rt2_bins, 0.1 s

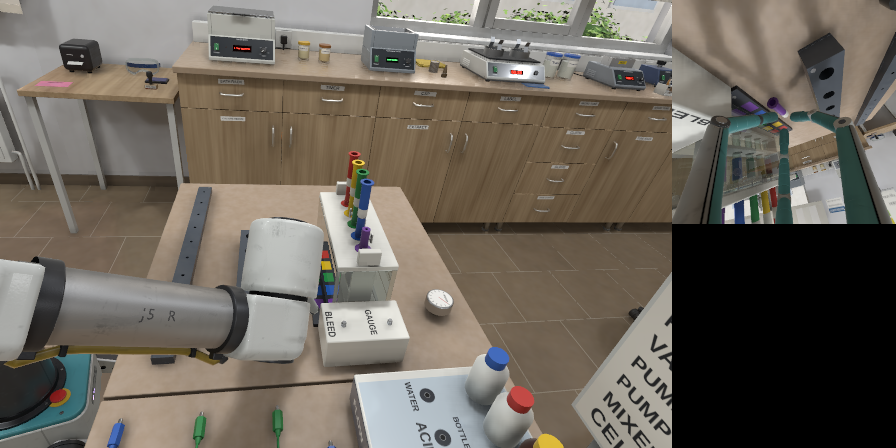R 580 -289 56, 26 63 -73, -37 76 53, 22, tips 0 -17 199, 15 9 199, -15 9 200. Base. Camera 409 -776 526, 37 75 -55, 92 -38 10

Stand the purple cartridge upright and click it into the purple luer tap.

0 128 128 128 128 128 128 222 128 128 128 128 128 128 128 128 128 128 128 128
